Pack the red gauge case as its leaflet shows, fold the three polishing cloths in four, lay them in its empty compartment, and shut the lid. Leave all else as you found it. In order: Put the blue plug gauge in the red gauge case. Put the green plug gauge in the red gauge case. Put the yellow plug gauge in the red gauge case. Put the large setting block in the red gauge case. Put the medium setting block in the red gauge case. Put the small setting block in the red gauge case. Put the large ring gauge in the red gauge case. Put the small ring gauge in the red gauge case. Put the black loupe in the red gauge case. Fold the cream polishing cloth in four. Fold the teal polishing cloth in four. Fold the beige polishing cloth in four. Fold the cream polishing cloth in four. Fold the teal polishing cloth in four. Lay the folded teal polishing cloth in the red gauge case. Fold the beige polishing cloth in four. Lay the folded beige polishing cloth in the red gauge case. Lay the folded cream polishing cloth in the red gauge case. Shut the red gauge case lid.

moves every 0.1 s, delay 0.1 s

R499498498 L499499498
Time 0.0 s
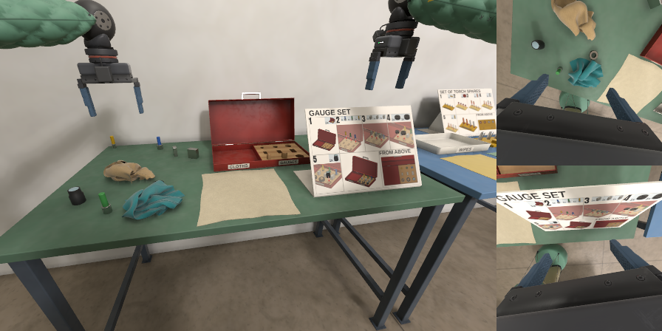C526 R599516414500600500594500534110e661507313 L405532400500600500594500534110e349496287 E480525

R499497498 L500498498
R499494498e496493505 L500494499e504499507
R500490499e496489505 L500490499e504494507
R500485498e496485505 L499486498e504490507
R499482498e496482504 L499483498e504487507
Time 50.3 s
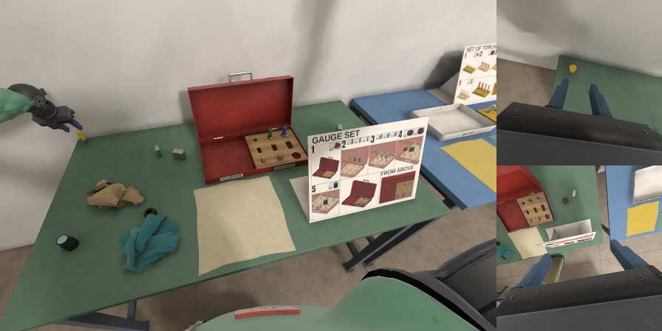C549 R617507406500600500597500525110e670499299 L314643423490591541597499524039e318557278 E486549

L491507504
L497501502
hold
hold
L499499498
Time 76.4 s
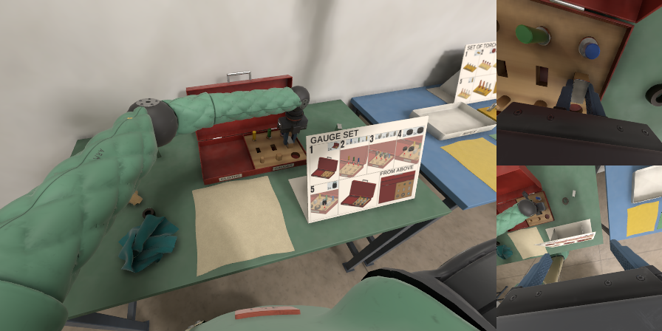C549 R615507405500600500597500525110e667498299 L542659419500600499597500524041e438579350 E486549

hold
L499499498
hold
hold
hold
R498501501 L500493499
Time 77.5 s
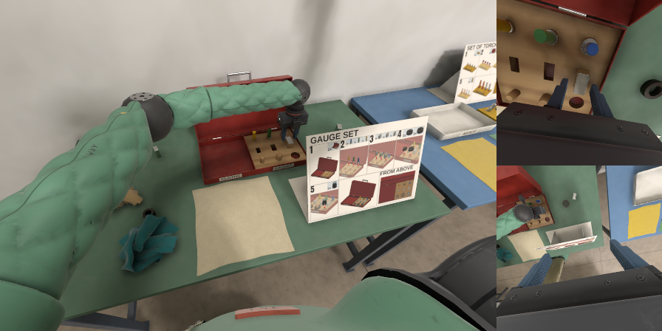C549 R613515412500600500597500524107e666504305 L540650418500600500597500525042e433574351 E486549

R493532516500503500500e497524523 L465480491500498500500e471491500
R494534514501504500495e498520518 L458486489500497500500e465495498
R495536513501505500500 L454489488500497500500e461498495
R495537512500505500494 L451490487500497500500e460498494
R495537512500505500500 L451491487500497500500e460498492
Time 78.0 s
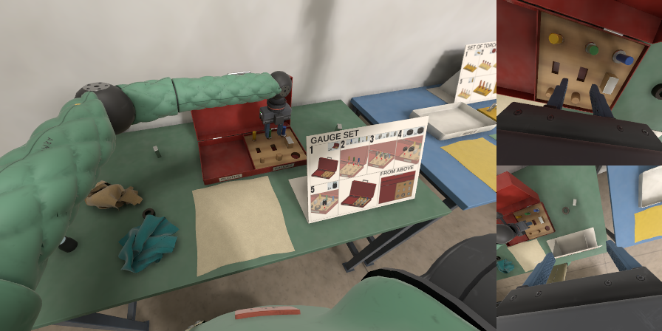C549 R611534421500600500599500516091e667513312 L518643413500600500596500529042e409568348 E486549

R495538513500505500495 L450491488500497500500e460500490
R495537513500504500500 L452491488499498500500e463499489
R495537513501504500495e493510516 L452492488499498500500e464498487
R495537513501505500500 L452491488500497500500e463498486
R496537512500505500495e492512518 L451491487500497500500e464498485
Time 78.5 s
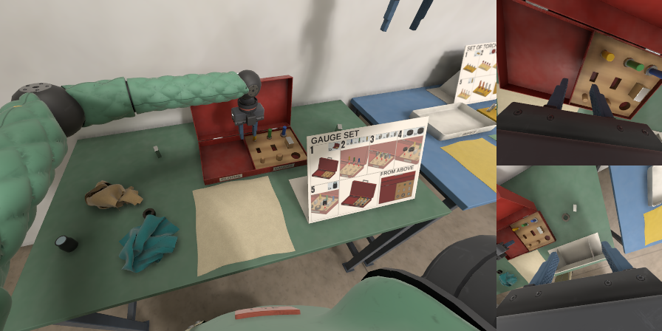C549 R609556429500600500600500507081e666518316 L492639407501600500594499534042e385565341 E486549

R495537513500505500500 L450491487500497500500e463497483
R495537512501505500494 L452493488500497500500e467500483
R496538512501505500500 L451492490500497500500e468499482
R496539511500504500495 L451493491499497500500e470497482
R496541509500504500500 L450497494499497501500
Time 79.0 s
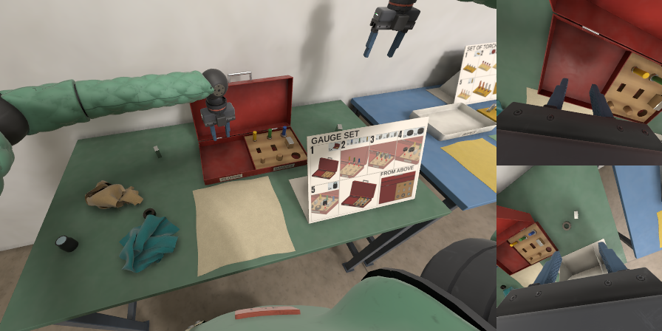C549 R607578437500600500600500499065e664523322 L466635402501600501592499539042e363562329 E486549

R497542507501504500495 L451500498500497501497
R499544506501504500500 L451501501500497500500
R499546504500504500494e490508517 L450503503500497500500e477503483
R498545503500504500500e488507518 L450504503500498500500e481502483
R498544503501504500495e488509518 L450504503500498500500e483503484
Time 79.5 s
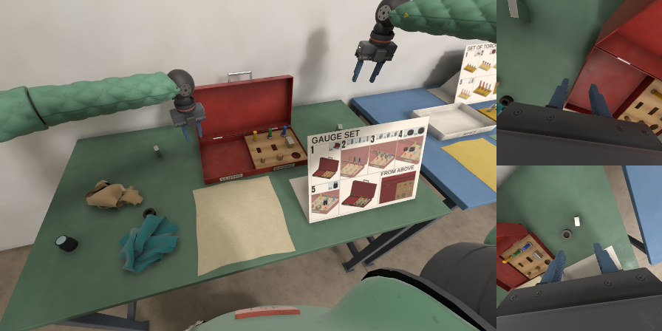C549 R607603441500600500600500491054e662528327 L440637403500600500590500544039e347562317 E486549

R498546504501504500500e487511519 L450504504500497500500e484504484
R499546504500504500495e486512521 L450504504500497500496e485503486
R499545504500503500500e484512523 L451504504500497500500
R499545503501503500497 L452506504500497500500
R498542503501503500500e487520519 L457509504
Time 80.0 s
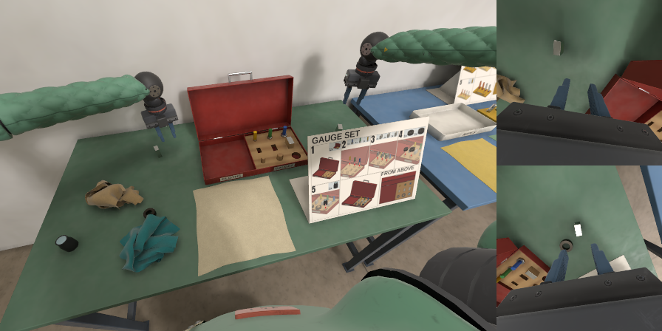C549 R606629444500600500599500484041e659534333 L414640406501600500587499549035e337562306 E486549

R499538502500502500500e489528517 L465513504500498500500
R499533500 L473515504
R500525499501501500500 L482516503
R499515499 L489512502
R499509498 L493508501
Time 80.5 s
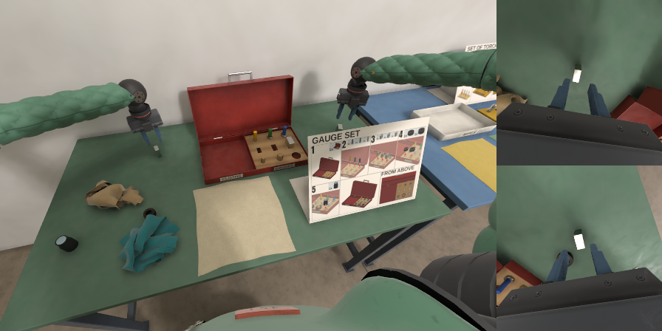C549 R606646444500600500598500482041e657543336 L401648408501600500587500550035e334566302 E486549

R499502498 L497503499
hold
hold
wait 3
R499497498 L500499499
R499496497
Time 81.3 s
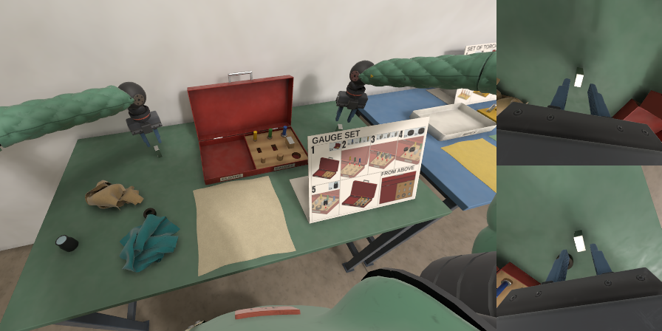C549 R606647445500600500598500482041e657544336 L400649408501600500587500550035e334567302 E486549

hold
L499499499
hold
hold
Re489496512
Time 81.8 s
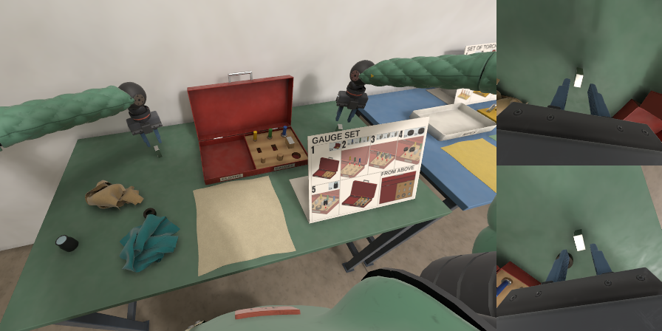C549 R606646444500600501598500482041e657543336 L400650409501600500587500550035e334567303 E486549

Re486487514
R499497499500500500500e484483515
Re483482515
R500497499e482483516
Re481482516
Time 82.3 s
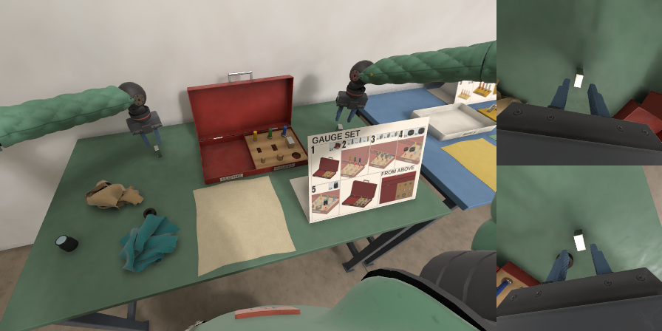C549 R606646444500600500598500482041e653534339 L400650409501600500587500550035e334567302 E486549

Re479481517
Re481485515
hold
hold
hold
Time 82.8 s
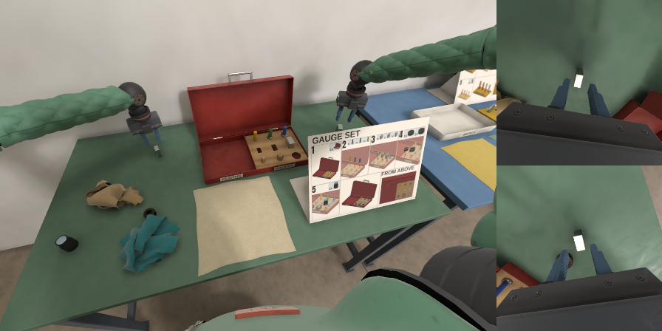C549 R606646444500600500598500482041e649527341 L400650409501600500587500550035e334567302 E486549

R500500499 L500500499
R499503499500500500497e493512510 L499503499
R499508499e495518509 L499507498
R500513499e496523509 L499510498501500501497
R501516499e496525509 L499512498501500501497
R501518499e495527510 L499513498500499500500
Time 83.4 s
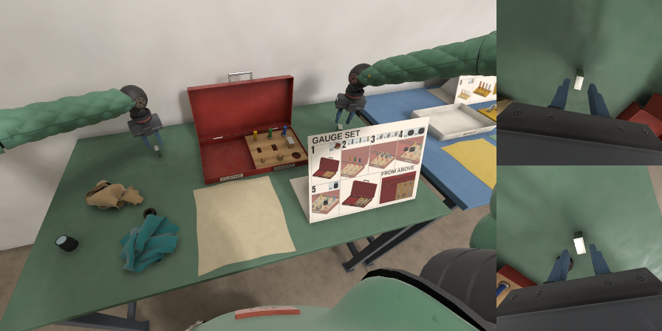C549 R606651445500600500598500482038e651535342 L400654408500600501587500550032e335569303 E486549

R500517499e495527509 L499513498
R500514500e494523509 L499511499
R500509499e494518508 L499508498
R500505499e494514507 L499504498
L499501498
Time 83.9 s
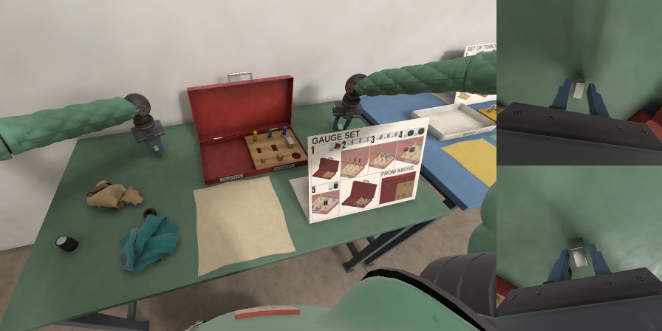C549 R607660445500600500598500482038e652544341 L400660408500600500586500551032e335572303 E486549

hold
hold
hold
R499498499500500500494 L499499499500500500494
hold
hold
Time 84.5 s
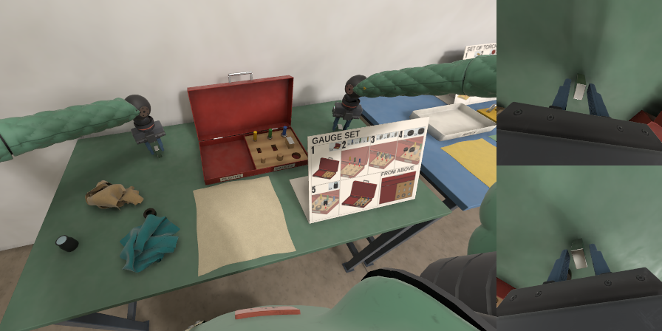C549 R607661445500600500598500482038e652544342 L400661408500600500586500551026e335572303 E486549

R500498498500500500494 L500498499500500500494
hold
R500497498500500500494 L500498499501500500494
L499499499
R499498499500500500494 L499499499500500500494
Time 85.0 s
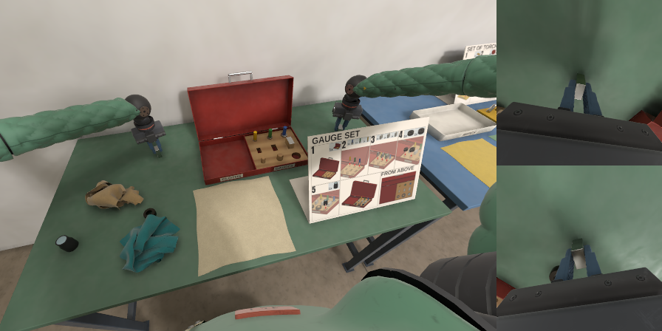C549 R607661445500600500598500482020e652544341 L400661408500600501586500551016e335572303 E486549

R499498499
hold
hold
hold
R499494498
R499488498e497508504
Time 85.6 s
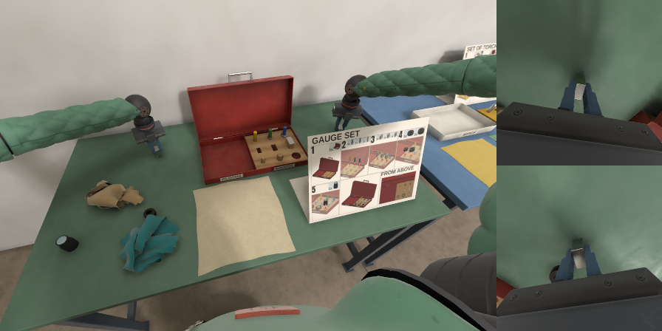C549 R607660445500600500598500482020e652544341 L400661408500600500586500551015e336572303 E486549

R500480499e500509501
R500473498e502508499
R498466498e503505497
R495464497500499500500 L499499498
R489467495500498500500
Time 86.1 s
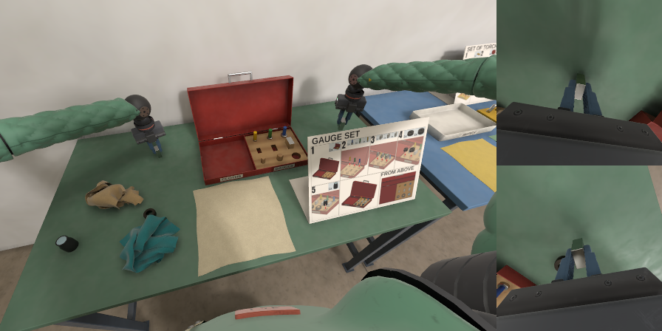C549 R606647445500600500598500482020e657546336 L400661408500600500586500551015e335572303 E486549

R482473492500497500500
R472482488500495499500
R464489485500494500500
R458493484500493500500e486496515
R456496482500493500500e484496517
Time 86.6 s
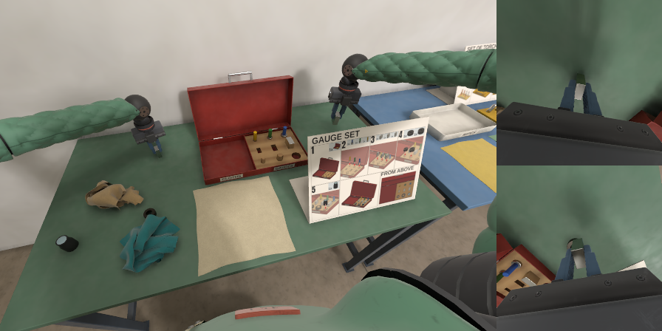C549 R590639439500600500600500492020e656543337 L400661408500600500586500551015e335572303 E486549

R455496481500493500500e483498518
R455497481500493500500e482500519
R455496481500492500500e480497520
R455497481500492500500
R455497481500493500500
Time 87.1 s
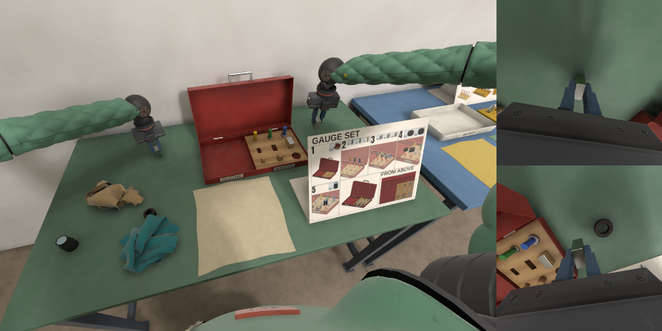C549 R566638429500600500600500506020e650540343 L400660408500600500586500551015e336572303 E486549

R456496482499493500500
R455496481499492501500e474498523
R455497481500493501500e474497522
R456499482500493500500e472499523
R459501483500494500500e471502523
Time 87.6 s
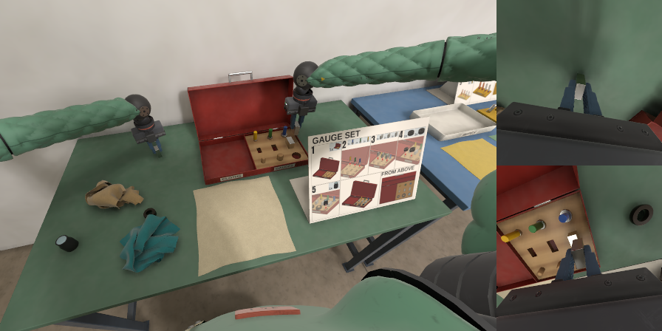C549 R543638420500600500598500519020e641539352 L400660408500600500586500551015e336572303 E486549

R464505485500495500500e473504521
R470510488500496500500e475507519
R478514492e477509517
R485516494e479509515
R491515496
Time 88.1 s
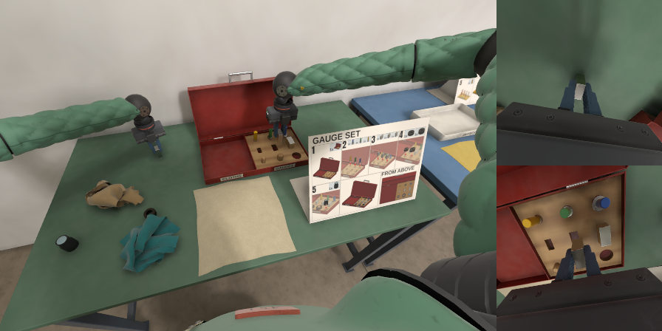C549 R528646415500600499597500525020e631541359 L400661408500600500586500551015e336572303 E486549

R495514498
R498511499
R500508498
R500504498
R499502499
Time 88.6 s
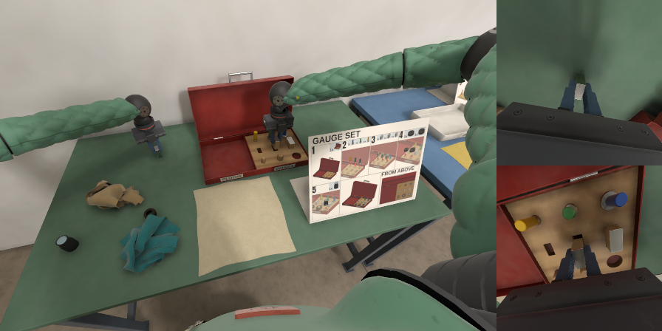C549 R527653414500600499597500524020e630544360 L400661408500600500586500551015e336572303 E486549

R499500499
hold
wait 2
R499498499
R499499500
R499499501
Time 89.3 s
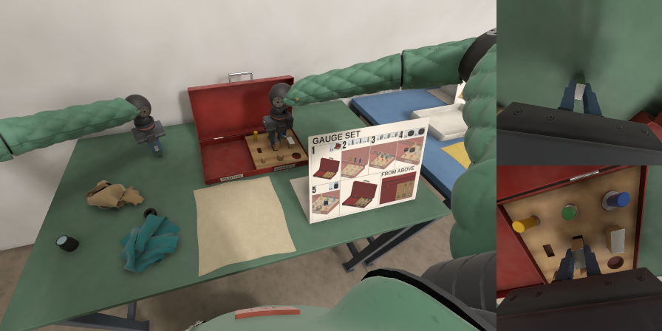C549 R527654415500600499597500524020e629545361 L400661408500600500586500551015e336572303 E486549

R499499500
hold
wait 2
R500498499
R500499499
R499500499
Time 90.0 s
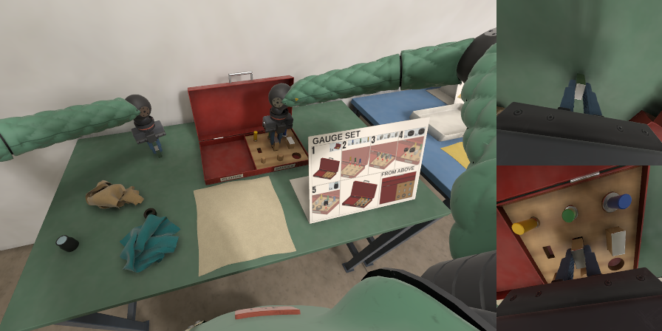C549 R527654415500600499597500524020e629545361 L400661408500600500586500551015e336572303 E486549

R499501499
R499502499
R500501499
R500500499
R500499499
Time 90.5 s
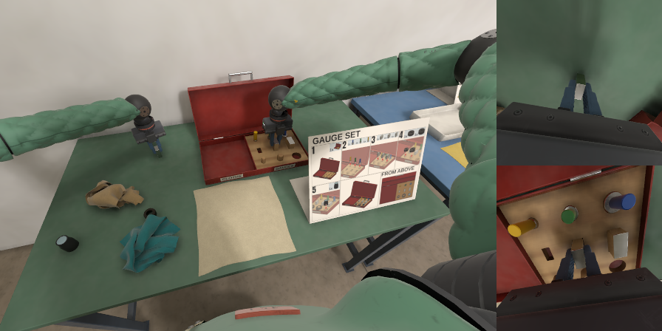C549 R527656415500600499597500524020e628546361 L400661408500600500586500551015e336572303 E486549

hold
hold
R500499499
R500500499
R499502498
R499503498
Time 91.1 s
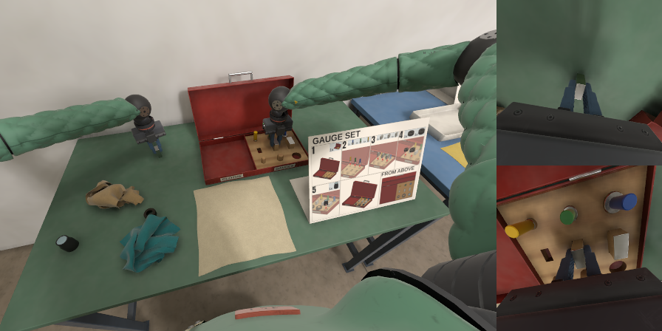C549 R527657415500600499597500524020e628547361 L400661408500600500586500551015e336572303 E486549

R500503499
R500501499
R500499499
hold
hold
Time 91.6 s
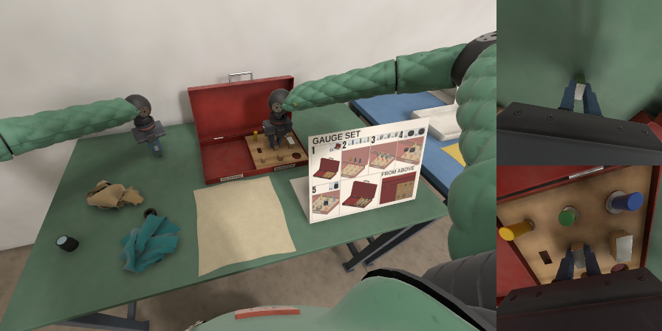C549 R527659415500600499597500524020e628547361 L400661408500600500586500551015e336572303 E486549

R500499498500500500518
hold
hold
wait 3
R499495499 L500494498
R499490499 L500488498
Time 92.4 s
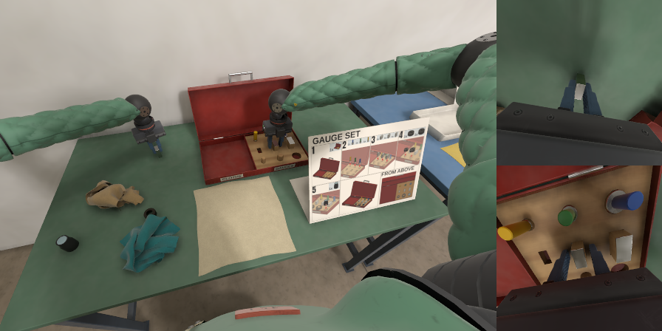C549 R527659415500600499597500524038e628547361 L401660408500600500586500551015e336571303 E486549

R500484499e494493503 L501479497
R501479499e496492502 L502472495e502489505
R502474499e499492500 L504467494
R506473500501500500505 L509463495500501500500
R516478502 L517471494499503500500
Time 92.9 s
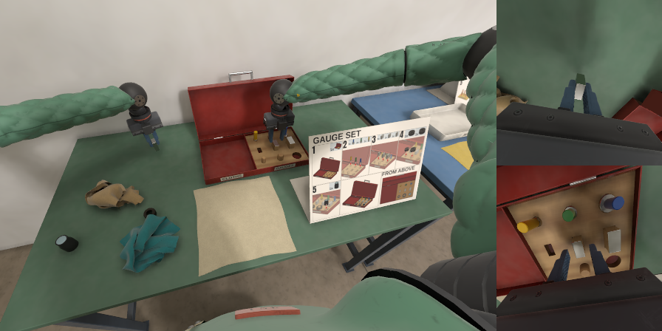C549 R529647415500600500597500525038e631541359 L403645406500600501586500550015e334564302 E486549

R526482506500500500510 L526476495500504500500
R536488509 L537485495500505500500e517496520
R543492510500500500506 L545491495500506500500
R548494511 L549493495500506500500
R548495511500500500506 L548494494500507500500
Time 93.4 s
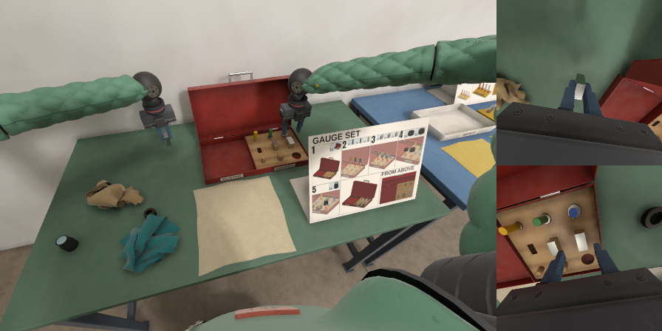C549 R548642421500600500597500524054e644541349 L423639404499600500591501542015e340562310 E486549

R547494511e514502488 L547494495500507500500e526501526
R547494511500500499506 L547494494500507500500
R546493511 L548494494500507500500
R546496510500500500503 L548495495500507499500
R540498509 L547496497500505499500e533504526
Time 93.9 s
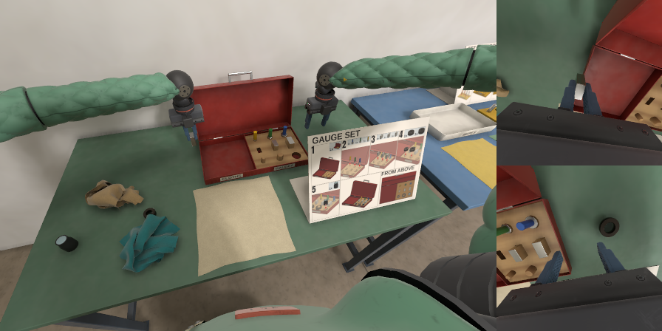C549 R574640427500600500597500525069e655542338 L449637402499600500596501529015e353562321 E486549

R533501508 L547497499500504500500e535503526
R523504506 L548498502500503500500e539505527
R515508504 L549501504500502500500e541507526
R508511502 L548502506e543508525
R506512501 L549503506e545509524
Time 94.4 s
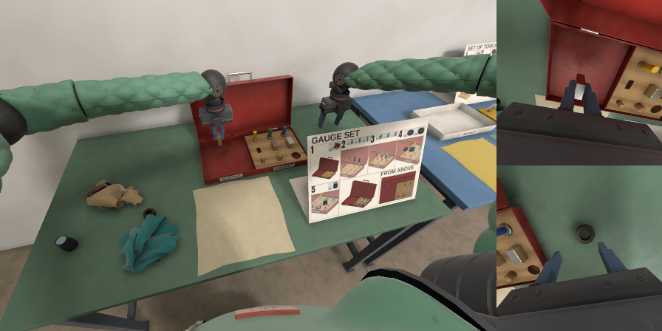C549 R585645431499600500597501525069e657545335 L475638404499600500597501525015e371563334 E486549

R505513500 L548503507e547509523
R504512500 L547503507e547508521
R503511500 L545505506
R502509500 L540508506
R501505500 L533513505
